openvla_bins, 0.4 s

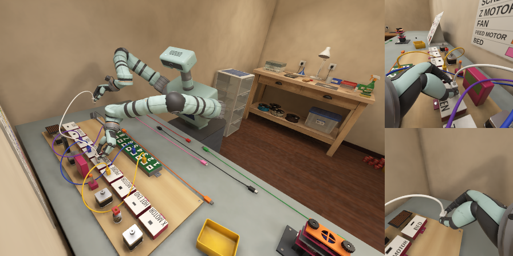R -529 -159 941, -56 82 -11, -73 -43 53, 5, tips 13 26 104, 13 49 105, 6 38 53. L -379 114 705, -53 83 -15, -76 -40 51, 4, tips 14 -27 104, 14 -50 105, 5 -37 53. Base. Camera 565, 12 -85 -51

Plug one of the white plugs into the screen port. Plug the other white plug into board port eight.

128 128 128 128 128 128 0 128 128 128 128 128 128 128 128 128 128 133 130 128 130 129 0 128 128 128 128 128 128 128 128 128 128 128 128
